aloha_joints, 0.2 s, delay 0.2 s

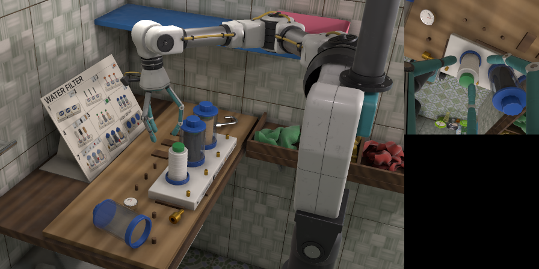R joints 75 59 -76 111 89 -97 148, 505 -301 981, -14 2 -99, -12 -99 -1, 62, tips 0 -37 200, 33 19 200, -32 19 199. Torso joints 430. Base. Camera -25 841 1702, 29 -82 -50, -93 -36 5
[1.306, 1.029, -1.334, 1.938, 1.556, -1.693, 2.591, 0.35, 0.000, -0.037, 0.200, 0.033, 0.019, 0.200, -0.032, 0.019, 0.199, 0.430, 0.000, 0.000, 0.000]

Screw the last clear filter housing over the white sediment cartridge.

[1.301, 0.712, -1.368, 1.665, 1.592, -1.711, 2.446, 0.36, 0.000, -0.037, 0.200, 0.033, 0.019, 0.200, -0.032, 0.019, 0.199, 0.429, 0.000, 0.000, 0.000]
